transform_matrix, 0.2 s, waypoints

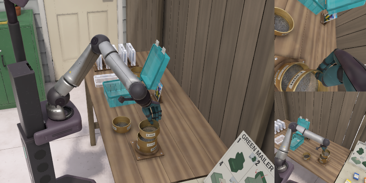R 405 -357 153, 11 -32 -94, 72 68 -15, 0, tips 14 40 124, 17 53 126, 4 52 124, -12 46 120, -27 49 109. Base. Camera -308 -1398 1117, 44 72 -53, 86 -51 0
matrix: -0.690 0.716 0.107 0.405 0.659 0.682 -0.316 -0.357 -0.299 -0.148 -0.943 0.153; gripper: 0.000; thumb: 0.014 0.040 0.124; index: 0.017 0.053 0.126; middle: 0.004 0.052 0.124; ring: -0.012 0.046 0.120; little: -0.027 0.049 0.109
base: 0.000 0.000 0.000

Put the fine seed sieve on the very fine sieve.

matrix: -0.718 0.689 0.100 0.403 0.636 0.707 -0.309 -0.335 -0.284 -0.158 -0.946 0.141; thumb: 0.017 0.060 0.115; index: 0.019 0.036 0.119; middle: 0.004 0.049 0.122
